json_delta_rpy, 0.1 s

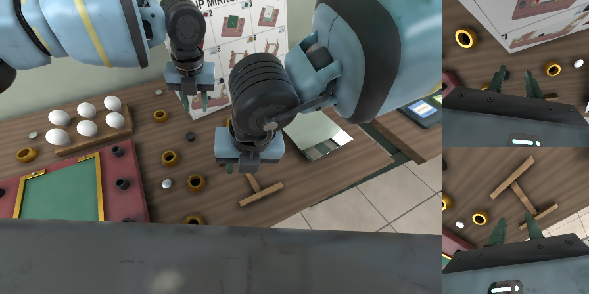R 361 -38 885, 1 0 -100, 2 -100 0, 40. L 550 87 883, 0 1 -100, 2 -100 -1, 40. Base. Camera 204 2 1228, 52 2 -85, 4 -100 0

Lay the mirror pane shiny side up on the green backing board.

{"base": {"forward": 11.9, "left": -13.6, "turn_left": -2.8}}
